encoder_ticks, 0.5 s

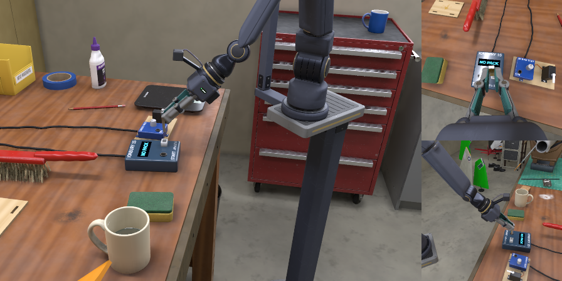R joints -26 9 -32 142 47 -18 -24, 501 -95 127, 64 -34 -69, -49 -87 -2, 10. Camera 995 722 604, -53 -69 -50, -80 59 3
1747,2150,1681,3659,2578,1846,1774,10

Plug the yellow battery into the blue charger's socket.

1706,2233,1711,3675,2662,1710,1855,0
